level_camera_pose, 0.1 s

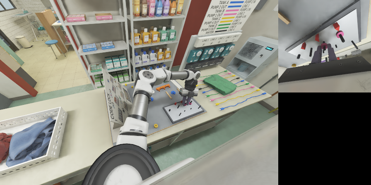R 351 569 418, 0 94 -34, 100 0 1, 20. Base. Camera 630, 0 73 68, 100 0 0
R588642354500594466600500501020 B500500500

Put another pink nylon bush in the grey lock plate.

R588646354500594466600500501011
